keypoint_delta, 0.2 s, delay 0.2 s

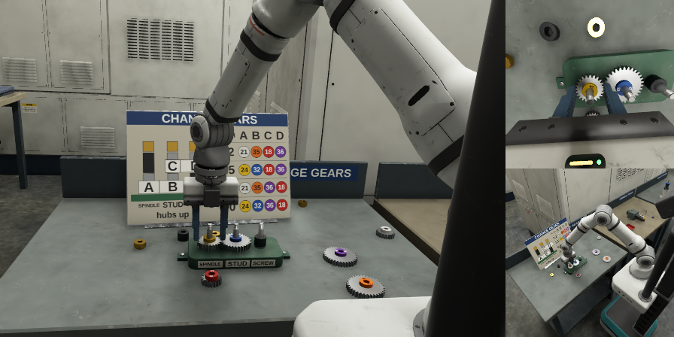R -69 389 826, 1 100 -1, 99 -1 15, 44. Base. Camera 1306, 2 28 96, 100 -6 0

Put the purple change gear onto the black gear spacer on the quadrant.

R528443503499499499499500499 B500500500
